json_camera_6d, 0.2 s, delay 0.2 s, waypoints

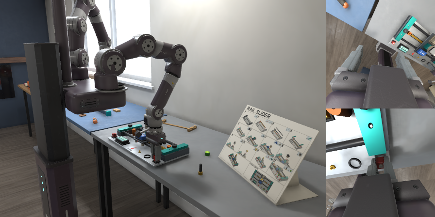R -33 230 1235, 2 97 25, 61 19 -77, 19. L -349 -183 1621, 1 97 25, 85 12 -52, 85. Base. Camera 567, -1 -97 -24
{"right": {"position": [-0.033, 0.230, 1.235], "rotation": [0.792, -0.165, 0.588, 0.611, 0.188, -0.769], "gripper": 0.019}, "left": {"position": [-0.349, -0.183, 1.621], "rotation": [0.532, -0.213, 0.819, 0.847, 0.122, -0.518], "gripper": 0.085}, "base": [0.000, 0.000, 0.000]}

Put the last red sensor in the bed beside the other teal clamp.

{"right": {"position": [-0.033, 0.235, 1.237], "rotation": [0.788, -0.160, 0.594, 0.615, 0.183, -0.767], "gripper": 0.000}, "left": {"position": [-0.349, -0.183, 1.620], "rotation": [0.528, -0.215, 0.821, 0.849, 0.123, -0.514], "gripper": 0.085}, "base": [0.000, 0.000, 0.000]}
